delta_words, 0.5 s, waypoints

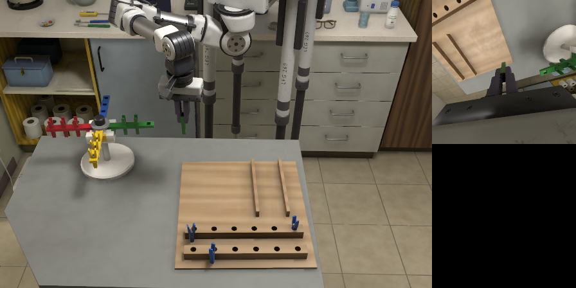R -91 777 1033, 1 100 0, -99 1 15, 8. Base. Camera 1030, 0 64 76, 100 0 0

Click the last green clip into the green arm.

R left 108 down 2 away 93 ccw 11 close 3 B500500500
